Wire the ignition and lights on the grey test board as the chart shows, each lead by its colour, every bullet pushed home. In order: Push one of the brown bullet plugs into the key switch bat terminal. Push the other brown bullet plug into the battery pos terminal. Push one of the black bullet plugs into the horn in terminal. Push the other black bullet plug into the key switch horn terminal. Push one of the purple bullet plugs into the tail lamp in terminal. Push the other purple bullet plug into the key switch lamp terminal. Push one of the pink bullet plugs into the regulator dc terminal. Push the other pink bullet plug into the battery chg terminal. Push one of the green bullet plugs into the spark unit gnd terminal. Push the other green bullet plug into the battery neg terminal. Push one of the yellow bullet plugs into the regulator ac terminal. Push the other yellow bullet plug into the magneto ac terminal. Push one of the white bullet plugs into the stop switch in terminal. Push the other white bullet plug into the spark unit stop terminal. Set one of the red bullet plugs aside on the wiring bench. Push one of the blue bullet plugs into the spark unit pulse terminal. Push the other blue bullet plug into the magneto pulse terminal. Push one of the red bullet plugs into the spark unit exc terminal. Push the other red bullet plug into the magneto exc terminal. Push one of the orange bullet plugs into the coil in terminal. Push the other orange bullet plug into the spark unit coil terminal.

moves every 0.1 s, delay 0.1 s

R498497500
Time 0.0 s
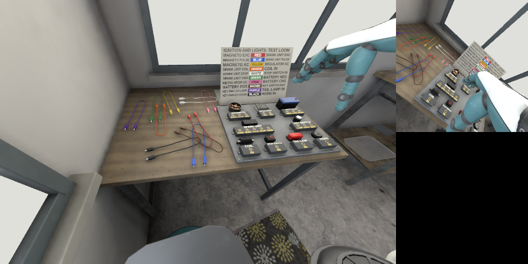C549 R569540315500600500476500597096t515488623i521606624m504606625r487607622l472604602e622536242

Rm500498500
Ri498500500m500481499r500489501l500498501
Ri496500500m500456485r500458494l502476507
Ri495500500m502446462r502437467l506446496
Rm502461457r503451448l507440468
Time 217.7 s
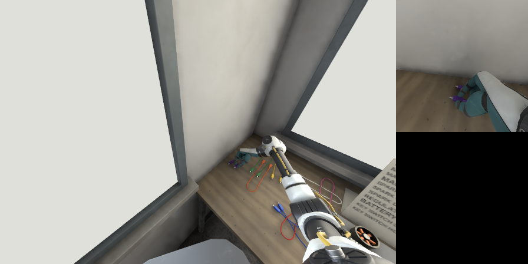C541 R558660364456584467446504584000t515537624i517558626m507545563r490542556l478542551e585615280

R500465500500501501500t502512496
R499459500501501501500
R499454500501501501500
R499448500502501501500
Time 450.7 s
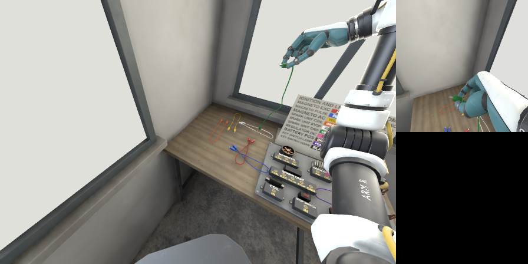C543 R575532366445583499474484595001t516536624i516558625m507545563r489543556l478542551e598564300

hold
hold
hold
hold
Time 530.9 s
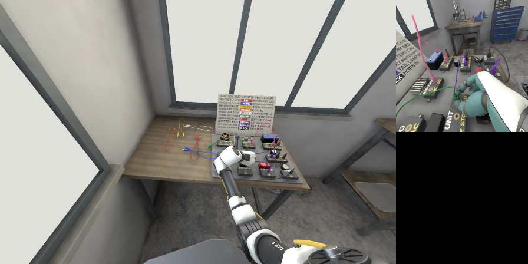C540 R573655380516572567597500477000t517537624i526556625m507545563r490543556l478541551e547634276

Rt504518493
R502502503t502508498i495491497
R503502503t500499500i500501500
R503502503t500497500i502502500
Rt500496500i503504500
Ri502503500
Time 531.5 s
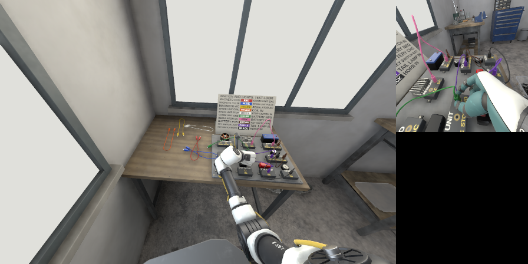C540 R574655380516572567597500477002t517535624i525559626m507545563r490543556l478541551e547634277

Rt500497500i499502500m500500502r500499501l500499501
Rt499498500i494502500m500499505r500500503l501497503
Ri493502500m500500506r500499504l501498505
Ri493501500m500500506r500497504
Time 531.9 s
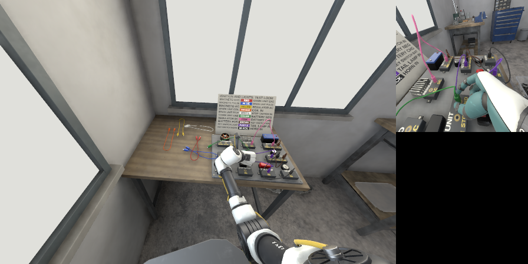C540 R574655380516572567597500477007t517531624i524562626m507544565r490542557l478540552e547634277

R501500502t499499500i495500500m500500505r500498504
R501496502m500499504r500498504l500500502
R501491502i498500500r500500502
R501487502r500500502l500500502
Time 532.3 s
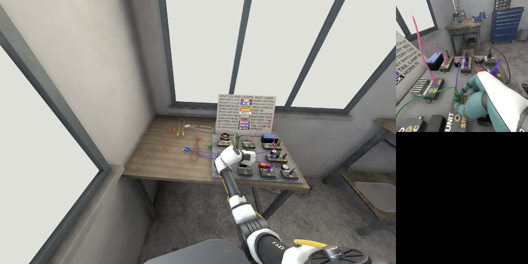C540 R574654380516572567597500477008t516530624i517563626m507544573r490540563l479539556e547634277

R501486502m500500501r500500502
R501489502r500500502l501500502
hold
Rl500500501
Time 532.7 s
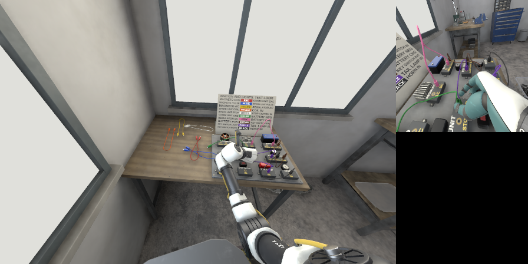C540 R574649380516572568597500477008t516530624i516563626m507543574r490540565l479539559e547634278

hold
hold
R500503502t499505500i500494500
R500504503
Rt500505500
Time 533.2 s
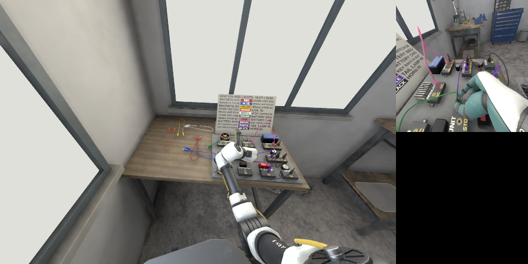C540 R574649380516572567597500477004t515532624i516560626m507543574r490540566l478539559e547634278

R501503502t501504499i501494498
R501504501t501511497i502488496m500500498r500501498l501501498
R500506501t500501500i500501500m499500500r500501500l501500500
R500507501t500503499i500498499
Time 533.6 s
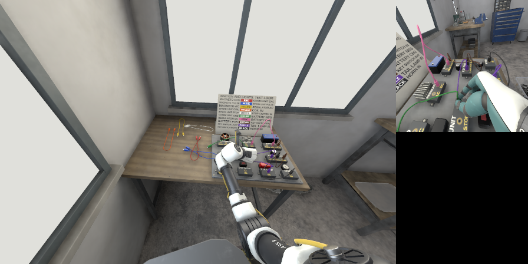C540 R574650380516572568597500477000t515537624i516554625m507543573r490540565l479539558e547634278

R500509501t500509497i501491497m500500498r500500498l500500499
R500511500t501513495i502487495l500500497
R500513500t501514495i502487495m500500497r500500497
R499515500t501512496i502490496m500500497r500500497l501500498
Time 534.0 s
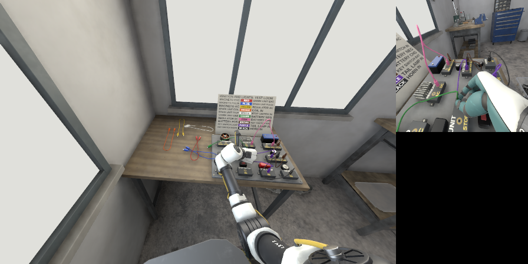C540 R574650381517571568597500477000t515538624i517552624m506543572r490540563l479539557e547634278

R499517500t501511497i502491497m500500497r500500497l501501498
R499519500t500510497i501492497m500500497r500500497l500501498
R499521500t500507498i500494498m500500497r500500497l500500498
Rt500506498i500496499m500500497l500500498
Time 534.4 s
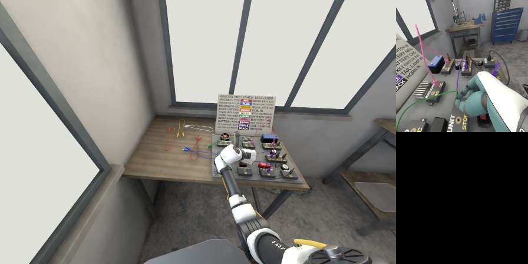C540 R574652381517570569597499476000t516538624i517552624m506544568r491540560l479540554e547634278

Rt500504498i500497499r499501498l500501498
Rt499503499i499498500m500501499r499502499l500501499
Rt499502499i499499500m500500501r500501501l500500501
Rt500506499i500496499m500500501
R501502502500500500500
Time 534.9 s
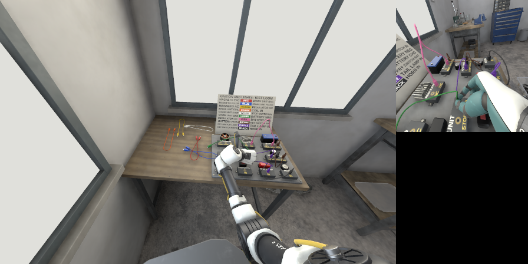C540 R574652381518570569597499476000t516537624i517552624m506544566r490542559l479540553e547634278

Rm500501499r500501499l500501499
R501503503
hold
hold
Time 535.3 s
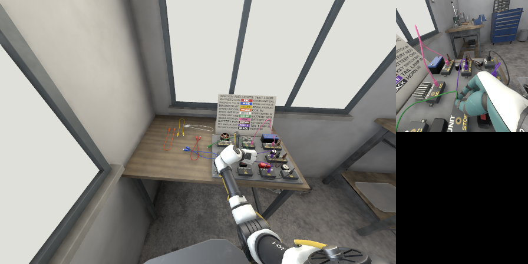C540 R574651380518570569597499476000t516538624i517553625m506545565r490542558l478541552e547634277

R501501501500500500500t500506498i501494498
hold
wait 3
Rt500503499i500498499m500499501r500499501l501499501
Rt500497500i499505500m500501503r500498503l501499504
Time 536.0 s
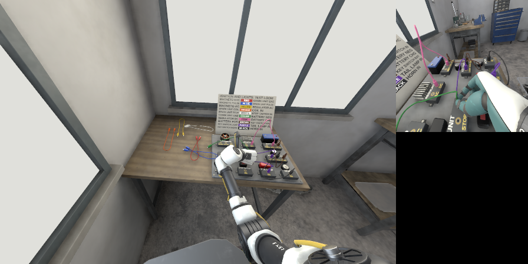C540 R574651380518570569597499476000t515539624i517553625m506545565r490542558l478541552e547635276

Rt500492500i499510500m500499507r500497505l501497504
Rt500492501i499510501m500500505l500499505
Rr500500502l500500504
Rm500500502r500500502
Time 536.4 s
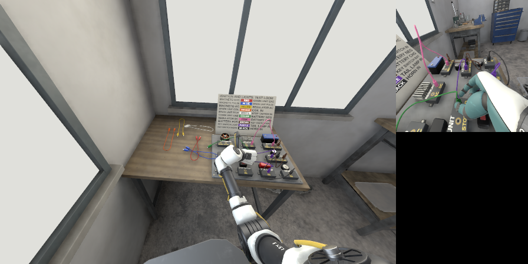C540 R574651380518570569597499476007t515531624i516562625m506544572r491539563l479539558e547635276

Rt500499500l500500501
Rr500500502
Rm500499501
R501503502
R499509501498500501500
R498515500497500502500
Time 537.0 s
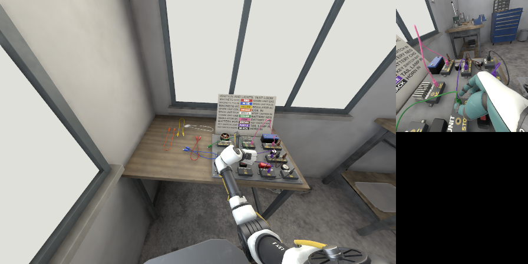C540 R574651380518570569597499476009t515530625i515564626m506543574r491540566l479539559e547635276

R497511498
R498500495
R498487492
R498479490
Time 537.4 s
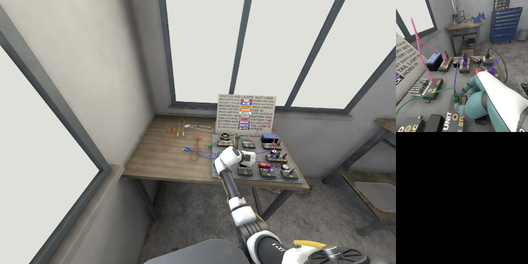C540 R573653378517572568597500476009t515530625i515564626m506543574r491540566l479539560e547635275

R498472490
R498467490
R498467491
R498470494
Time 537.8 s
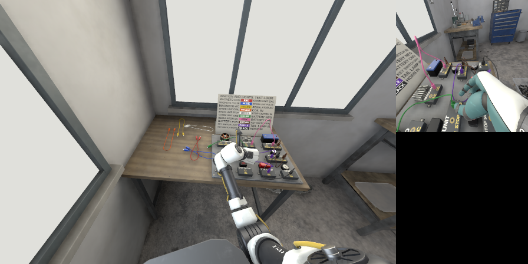C540 R572641373517572568597500476009t515530625i515564626m506543574r491540566l479539560e547636274

R499477496
R500484499
R501493500
hold
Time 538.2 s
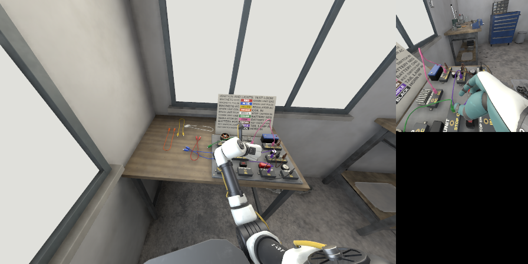C540 R571633371517572568597500476009t515530625i515564626m506543574r491540566l479539559e546635275

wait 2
R501499502
R501492502e494493497
R501483502e494483497
R500475502e494475496
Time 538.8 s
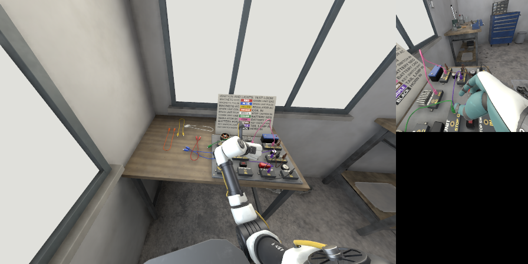C540 R571632371517572568597500476009t515530625i515564626m506543574r491540566l479539560e546635276

R501474501e494474497
R501475501e494476497
R501478502e494478496
R500483502e494479495
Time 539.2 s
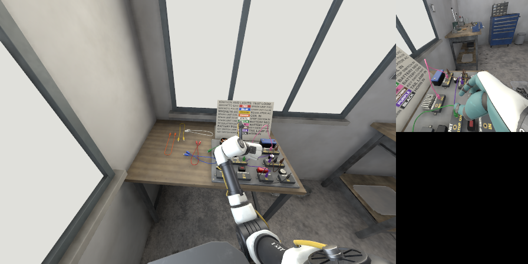C539 R571630373517572568597500476009t515530625i515564626m506543574r491540566l479539559e546634278

R500489502e494481492
hold
hold
hold
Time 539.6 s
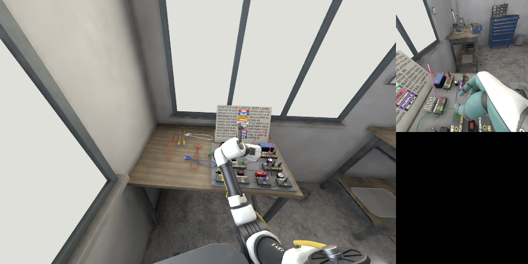C539 R571633374517572568597500476009t515530625i515564626m506543574r491540566l479539559e546635278

hold
hold
hold
B500498503
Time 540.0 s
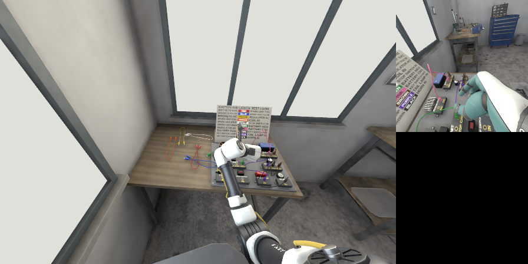C539 R571633374517572568597500476009t515530625i515564626m506543574r491540566l479539559e546635278

B499495510
B497490520
B496485529
B495479537
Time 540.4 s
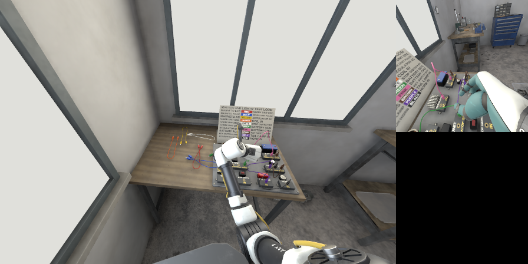C539 R571633374517572568597500476009t515530625i515564626m506543574r491540566l479539560e546635277

B494475545
B493471553
B493468560
B493464567
